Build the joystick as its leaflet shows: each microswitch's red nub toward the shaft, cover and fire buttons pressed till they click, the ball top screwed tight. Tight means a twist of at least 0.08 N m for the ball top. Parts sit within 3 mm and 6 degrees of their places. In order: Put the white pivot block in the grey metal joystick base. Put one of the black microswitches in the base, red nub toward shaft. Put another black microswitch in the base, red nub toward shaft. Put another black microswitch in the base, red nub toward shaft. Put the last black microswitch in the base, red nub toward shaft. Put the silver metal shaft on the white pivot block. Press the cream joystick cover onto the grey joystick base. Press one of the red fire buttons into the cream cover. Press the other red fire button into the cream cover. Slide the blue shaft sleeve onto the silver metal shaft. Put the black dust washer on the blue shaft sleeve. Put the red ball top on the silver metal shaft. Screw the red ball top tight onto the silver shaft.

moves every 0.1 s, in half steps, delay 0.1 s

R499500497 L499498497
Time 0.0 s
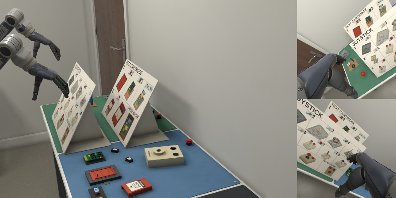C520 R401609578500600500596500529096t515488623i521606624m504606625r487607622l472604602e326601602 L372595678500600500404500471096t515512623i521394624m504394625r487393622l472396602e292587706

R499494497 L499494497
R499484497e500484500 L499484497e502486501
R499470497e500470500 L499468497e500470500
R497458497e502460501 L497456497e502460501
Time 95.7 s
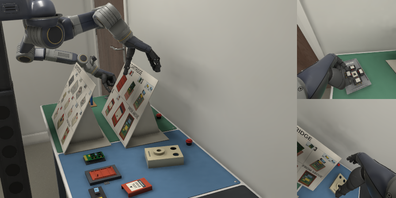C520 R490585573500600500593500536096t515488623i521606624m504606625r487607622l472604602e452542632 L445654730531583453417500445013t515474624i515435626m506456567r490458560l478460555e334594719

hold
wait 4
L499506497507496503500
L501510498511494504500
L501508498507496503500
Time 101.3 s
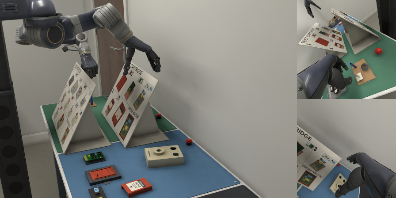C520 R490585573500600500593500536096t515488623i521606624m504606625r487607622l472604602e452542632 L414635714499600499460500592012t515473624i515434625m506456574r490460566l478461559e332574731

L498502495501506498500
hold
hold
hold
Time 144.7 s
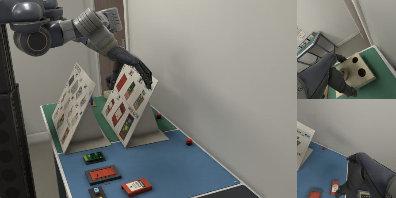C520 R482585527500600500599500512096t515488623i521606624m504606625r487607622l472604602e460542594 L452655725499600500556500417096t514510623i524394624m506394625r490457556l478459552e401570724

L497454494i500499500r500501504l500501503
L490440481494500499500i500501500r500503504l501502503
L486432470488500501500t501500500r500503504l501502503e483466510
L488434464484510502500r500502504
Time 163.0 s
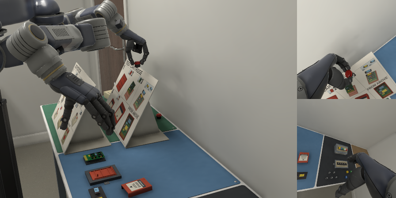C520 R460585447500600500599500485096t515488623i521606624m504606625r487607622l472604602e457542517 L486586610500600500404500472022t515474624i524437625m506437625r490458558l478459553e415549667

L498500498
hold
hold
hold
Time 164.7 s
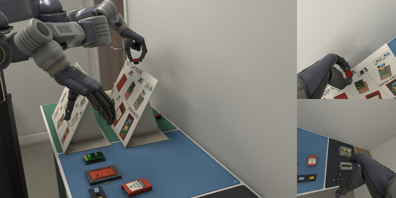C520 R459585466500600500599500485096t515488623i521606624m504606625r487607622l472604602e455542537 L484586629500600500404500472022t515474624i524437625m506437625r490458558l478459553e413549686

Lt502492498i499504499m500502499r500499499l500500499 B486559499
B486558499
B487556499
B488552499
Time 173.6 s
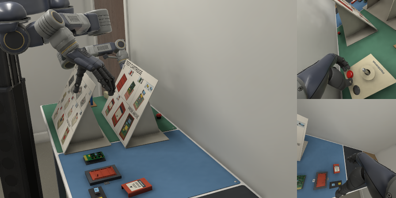C520 R454585518500600500599500485096t515488623i521606624m504606625r487607622l472604602e451542588 L465650726493600505445492583029t515477624i524433626m506433625r490459560l478460555e389603715

L498484498t500496500i500504500m500503500r500501506l500501505
L498490498t500496500m500502500
Lt500497500i500501500m500502500r500500501
L498498500t502485495i499508497m500508497r500500497l501500498
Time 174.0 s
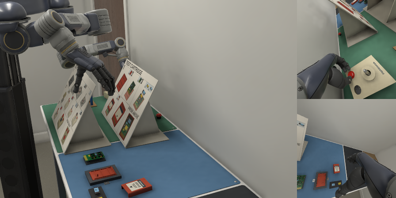C520 R454585518500600500599500485096t515488623i521606624m504606625r487607622l472604602e451542588 L465648726493600505445492583018t515470624i524438626m506437625r490460566l478461560e389603715

Lt500497500i500504500m500504500r501500500l501500500
L498498498t500501502i500502501m500503501r500500501
Lt499505503i501500502m500501502
Lt500499501i500504500m500504501
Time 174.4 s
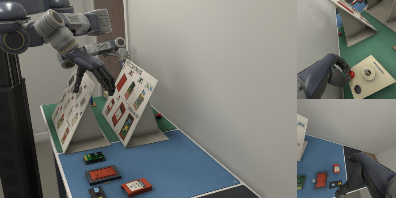C520 R454585518500600500599500485096t515488623i521606624m504606625r487607622l472604602e451542588 L465648726493600505445492583008t515465624i523442625m506443625r490460566l479461559e389603715

Lt500495500i500505500m500505500
Lt500495500i500506500m500505500
Lt500495500m500504500
Lt500495500
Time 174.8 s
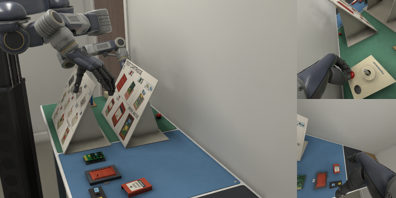C520 R454585518500600500599500485096t515488623i521606624m504606625r487607622l472604602e451542588 L465648726493600505445492583000t515461624i524448626m506448625r490460566l479461560e389603715

Lt500498499i499503499m500501499
L498504498t501489496i498506497m499506497r500500498l500500499
L498510498t502480492i497510496m499510495r500500497l500500497
L498512498t501487495i498506497m499506497r500500497l501500497e500498502
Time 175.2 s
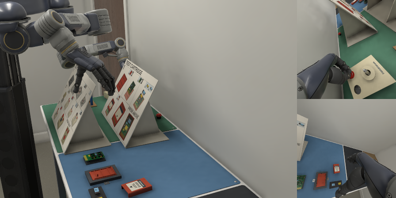C520 R454585518500600500599500485096t515488623i521606624m504606625r487607622l472604602e451542588 L465649726493600505445492583000t515458624i523450625m506450625r490460565l479461559e389603715

L498512498t500497499i500502499m500501499r500500497
L498514500t501494498i499503499m500502499r500500497l501500498
L498518500t502483493i498508497m500508496l500500498
Lt503474487i497512494m499512493r500500497l500500498
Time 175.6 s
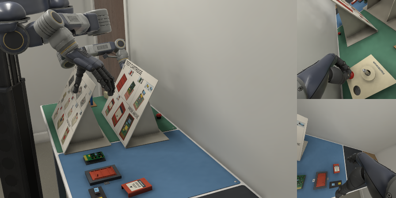C520 R454585517500600500599500485096t515488623i521606624m504606625r487607622l472604602e451542588 L465650726494600505445492583000t515458624i523451625m507451625r490460561l479461555e389603715

Ll500500498
Li496511495r500499497l500499498
Li495508496l500499498
L499514496t503477489i495509496r500499498l500499498
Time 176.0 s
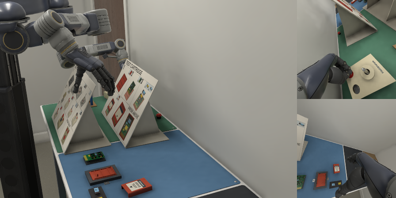C520 R454585518500600500599500485096t515488623i521606624m504606625r487607622l472604602e451542589 L464650726493600505445492583000t514454622i523454624m505453623r490459558l479460553e389603715

L502502500r500499498
L502490500l500499499
L500478498r499499499l500499499
R496498499 L496472499i495510495r499499499
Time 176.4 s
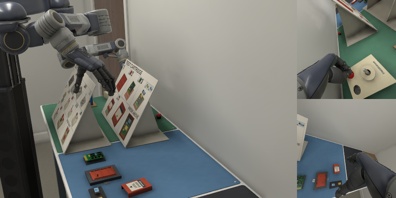C520 R455585518500600500599500485096t515488623i521606624m504606625r487607622l472604602e451542588 L465648726493600505445492583000t515453622i525453624m505453624r490458557l478459551e389602716

L496482499r500499499
Lr500499499
L498498498
Li496512494
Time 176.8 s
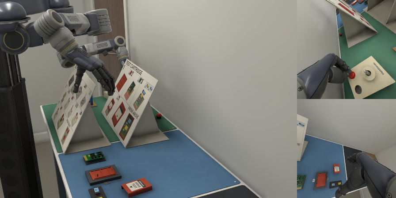C520 R454585518500600500599500484096t515488623i521606624m504606625r487607622l472604602e451542588 L465646726493600505445492583000t515453622i523451625m505453624r490457556l478458551e389602716

Lt503482491m500508496
Lt502488494i500502499m500509493
Lt501511503i503482504m500511484r500500501
Lt499533505i501457502m501511467r500501504l501501502
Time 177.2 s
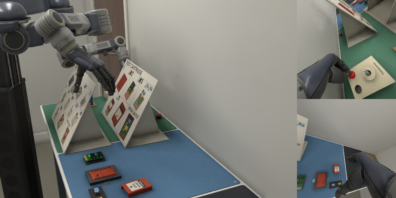C520 R454585518500600500599500485096t515488623i521606624m504606625r487607622l472604602e451542588 L465646726493600505445492583000t515453622i523446627m505452623r490457556l478458551e389602716

Lt496557501i497454499m499506455r500502507l501502505
Lt497545499i495468496m500495468r500502508l500501505
Lt501529496i495480495m501492485l500501503
Lt502514497i496487496m501497495r500500504l500500502
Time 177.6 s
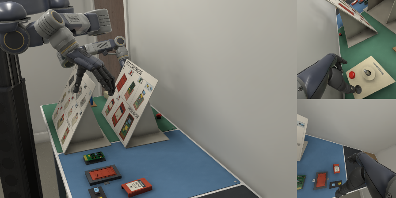C520 R454585518500600500599500485096t515488623i521606624m504606625r487607622l472604602e451542588 L465646726493600505445492583061t513506624i518402626m505457577r490460564l478460556e389602716

Lm501499498r500500502l500500502
Lt501504499l500500502
Li499500500l500500502
Lm500500499
Lt500499500
Ll501501501
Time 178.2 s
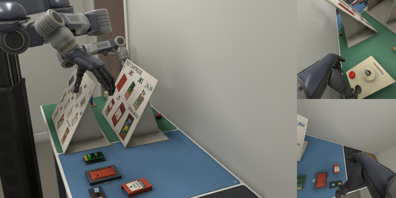C520 R454585518500600500599500485096t515488623i521606624m504606625r487607622l472604602e451542588 L465646726493600505445492583073t515513622i515394624m506456575r490460566l478460559e389602716

L502496490500504498500t500485502i499508502m501501500
L510494474501512492500t500481502i499512502
L518494461502520486500i500511501
L523494450501524482500t500487500i500511500
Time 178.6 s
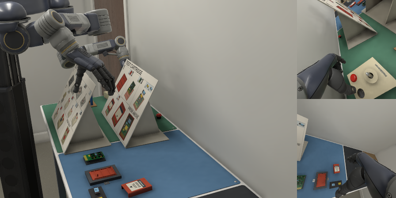C520 R454585518500600500599500485096t515488623i521606624m504606625r487607622l472604602e451542588 L468645722499600506452494587050t515496624i515406626m507457575r490460566l479461560e389603715

L524494444501528480500t500488500i500510500e505510491
L524492444503528479500t500488500i500511500e505506493
L526492446503528479500t500496500i500511500
L526494446503528479500t500498500i500511500
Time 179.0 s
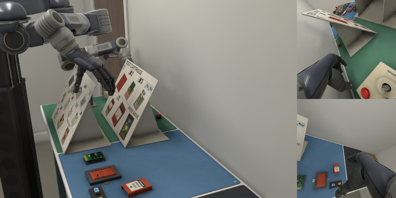C520 R454585518500600500599500485096t515488623i521606624m504606625r487607622l472604602e451542588 L473644711514599506469498595032t515484624i515417626m507457575r490460566l479461560e390605713

L528496443501528480500t500499500i500505500
L531496439501526480500i500504500
L535500434501526480500t500501500
L536506432501524480500t501496499i501507499m500500499r500500499l500500499
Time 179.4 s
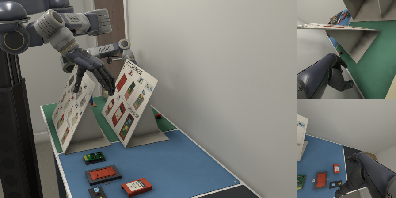C520 R454585518500600500599500485096t515488623i521606624m504606625r487607622l472604602e451542589 L482644696532595502492500600027t515483624i515425626m507457575r490460566l479461560e394608709

L537508434499522482500t500498500i500501500m499500500r499500500l500499500
L535510438500518484500i500499500r500500501l500500501e523506493
L536512442500516484500r500500501l500500501e523506494
L534510444500516484500e525506492
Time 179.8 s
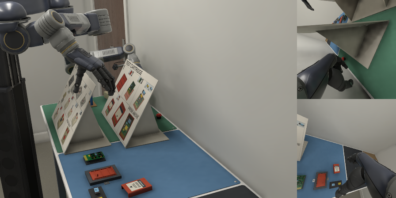C520 R454585518500600500599500485096t515488623i521606624m504606625r487607622l472604602e451542588 L491646682543590497507501600025t515481624i515426626m506457574r490460567l479461560e399610707

L534510442498516484500r500500499e527506490
L532512443498516484500e527506488
L528514443497518482500e525506488
L522514446495518482500
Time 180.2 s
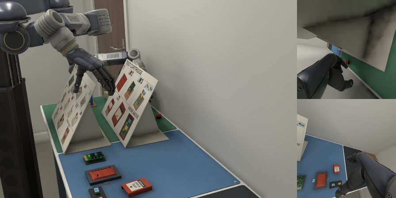C520 R454585518500600500599500485096t515488623i521606624m504606625r487607622l472604602e451542588 L499649669553584489520501598025t515481624i515426626m506457574r490460566l479461560e405611705

L515514453494518487500
L510512460492516487500
L509512464494514489500
L507510467495512491500
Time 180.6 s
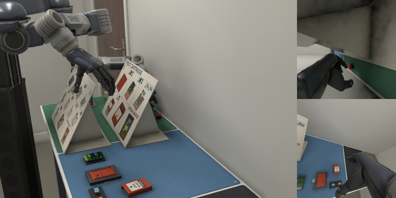C520 R454585518500600500599500485096t515488623i521606624m504606625r487607622l472604602e451542588 L502652659559578478532503595025t515481624i515426626m506457574r490460566l479461560e409613702

L504508475497510492500
hold
hold
hold
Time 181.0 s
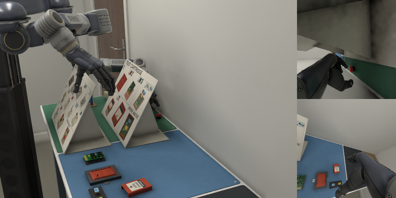C520 R454585518500600500599500485096t515488623i521606624m504606625r487607622l472604602e451542588 L503653656560576474536503593025t515481624i515426626m506457574r490460566l479461560e410613701

hold
Le501496508
Le504482528
Le509466549
Le512454557
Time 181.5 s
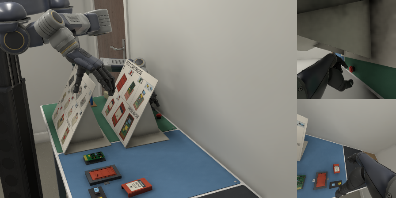C520 R454585518500600500599500485096t515488623i521606624m504606625r487607622l472604602e451542588 L503653656560576474536503593025t515481624i515426626m506457574r490460566l479461560e411609707

Le516450554
Le520448550
Le523446547
Le526444541
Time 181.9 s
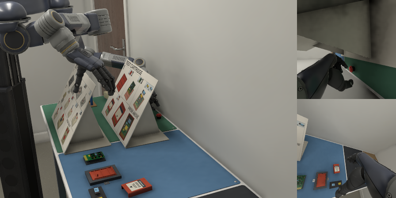C520 R454585518500600500599500485096t515488623i521606624m504606625r487607622l472604602e451542588 L503653656560576474536503593025t515481624i515426626m506457574r490460566l479461560e415597718

Le529444534
Le531444530
Le527456520
hold
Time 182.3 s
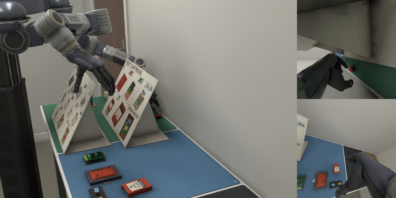C520 R454585518500600500599500485096t515488623i521606624m504606625r487607622l472604602e451542588 L503653656560576474536503593025t515481624i515426626m506457574r490460566l479461560e421586725

hold
L497500496
L502504488e511502494
L506508475e519506489
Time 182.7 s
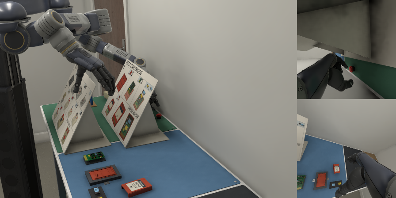C520 R454585518500600500599500485096t515488623i521606624m504606625r487607622l472604602e451542588 L504653656560576474536503593025t515481624i515426626m506457574r490460566l479461560e422586725

L507510467498500500500e522510487
L507512469e520510485
L506516475
L505520479
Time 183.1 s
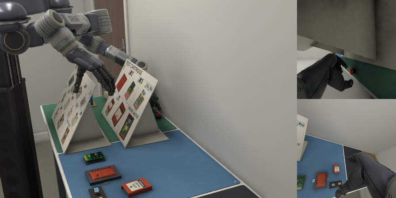C520 R454585518500600500599500485096t515488623i521606624m504606625r487607622l472604602e451542588 L506656649560576473536504593025t515481624i515426626m506457574r490460566l479461560e426588721

L500520488
L499516494
hold
hold
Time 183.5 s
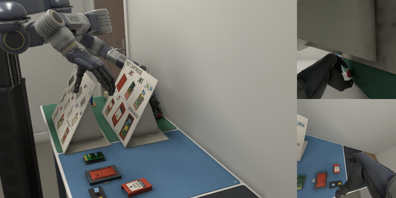C520 R454585518500600500599500485096t515488623i521606624m504606625r487607622l472604602e451542588 L506661647560575473536504593025t515481624i515426626m506457574r490460566l479461560e427591719

hold
Lt500494500i500505500
hold
Li500505500
Lt500495500i499506500
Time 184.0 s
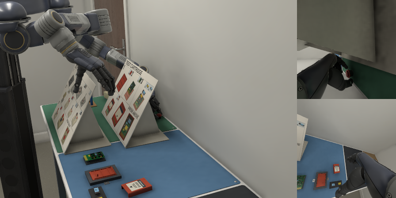C520 R454585518500600500599500485096t515488623i521606624m504606625r487607622l472604602e451542588 L506660647560575473536504593018t515476624i515429626m506457574r490460566l479461560e427590719

Lt500496500
Lt500496500i500506500
Lt500499499i500503499
Lt500495498i501507498m500500499r500500499l500500498
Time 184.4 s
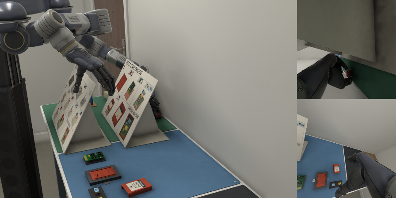C520 R454585518500600500599500485096t515488623i521606624m504606625r487607622l472604602e451542588 L506660647560575473536504593013t515473625i515433626m506457574r490460566l479461560e427590719

Lt501492498i501508498m501500497r500500497l501500497
hold
Lm500500497r500500497l501499497
Lm500500497r500500497
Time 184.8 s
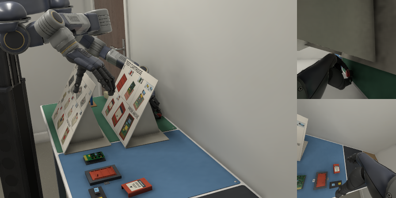C520 R454585518500600500599500485096t515488623i521606624m504606625r487607622l472604602e451542588 L506660647560575473536504593012t515473624i515434626m507457572r490460563l479461557e427590719

L498500498m500500497l500500498
Lm500500497r500500497l500500498
hold
L498494500m500500497r500499498l500499498
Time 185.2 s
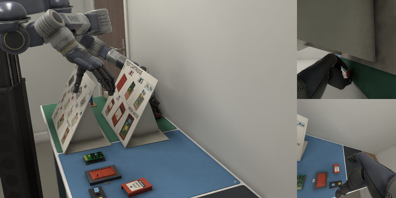C520 R454585518500600500599500485096t515488623i521606624m504606625r487607622l472604602e451542588 L506661647560575473536504593012t515473624i515434626m507457568r490460560l479460554e427591719

L498484500
L495476507
L491476520m500499498r500499499l500499499e490482518
L485476533500498500500e481482521
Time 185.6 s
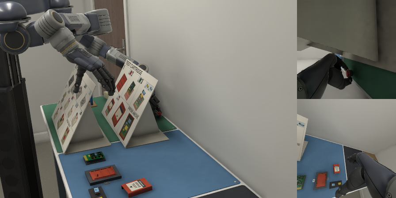C520 R454585518500600500599500485096t515488623i521606624m504606625r487607622l472604602e451542588 L506657648560575473536504593012t515473624i515434626m507457566r490459559l478459553e426588722

L482478545500496502500e473480524
L479478552503492506500e475476524
L480476556505486509500e474466528
L478478558506480511500e472460528
